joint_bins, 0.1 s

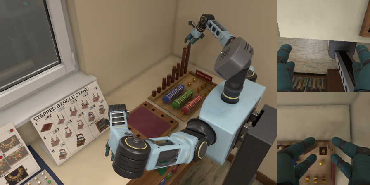R joints 89 61 -75 34 -90 73 -115, 582 -636 300, 45 -3 -89, -7 -100 0, 28, tips 19 -22 131, 19 22 131, -19 22 131, -19 -22 131. L joints -17 120 11 129 -71 66 -48, 368 299 256, 0 0 -100, 0 -100 0, 112, tips 19 66 131, 19 -66 131, -19 -66 131, -19 66 131. Torso joints 812. Base. Camera -126 751 1174, 48 -57 -66, -76 -65 0

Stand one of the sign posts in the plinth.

127 122 129 117 129 126 123 68 128 128 128 128 128 128 128 128 128 128 128 128 128 128 128 128 128 128 128 255 128 128 128 128 128 128 128 128 128 128 128 128 128 128 128 128
